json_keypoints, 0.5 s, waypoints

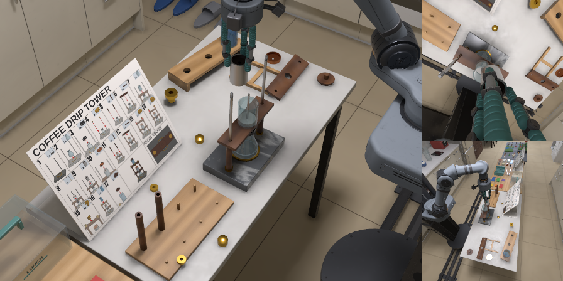R 526 165 352, 0 1 -100, 96 -27 0, 46. Base. Camera -74 1192 1369, 37 -55 -74, -83 -56 0
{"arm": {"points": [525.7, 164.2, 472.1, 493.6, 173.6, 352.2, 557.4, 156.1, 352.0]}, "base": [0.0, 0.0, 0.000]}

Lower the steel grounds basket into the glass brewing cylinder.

{"arm": {"points": [487.0, 170.3, 454.0, 457.4, 178.4, 333.8, 517.7, 161.7, 334.2]}, "base": [0.0, 0.2, 0.000]}
